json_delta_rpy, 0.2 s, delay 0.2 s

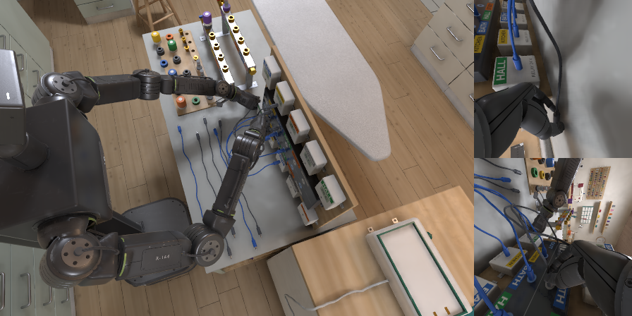R 639 65 212, 74 1 -67, -1 100 0, 0, tips 12 33 105, 14 47 106, 5 38 53, -8 36 47, -19 35 43. L 694 316 10, 66 34 -67, -46 89 0, 12, tips 12 -22 104, 13 -56 105, 5 -37 62, -9 -34 55, -18 -33 50. Base. Camera 381 -348 1046, 13 38 -92, 95 -31 0

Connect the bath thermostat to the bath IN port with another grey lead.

{"right": {"thumb": {"thumb_x": 0.1, "thumb_y": -2.5, "thumb_z": 1.7}, "index": {"index_x": -0.1, "index_y": 1.8, "index_z": 1.1}, "little": {"little_x": -0.2, "little_y": 0.0, "little_z": 1.1}}, "left": {"position": {"x": -0.4, "y": 0.2, "z": 0.5}, "rotation": {"roll": 0.4, "pitch": -0.2, "yaw": 0.0}, "grip": 0.10, "thumb": {"thumb_x": 0.0, "thumb_y": -4.9, "thumb_z": 0.1}, "index": {"index_x": -0.1, "index_y": 3.8, "index_z": -0.2}}}
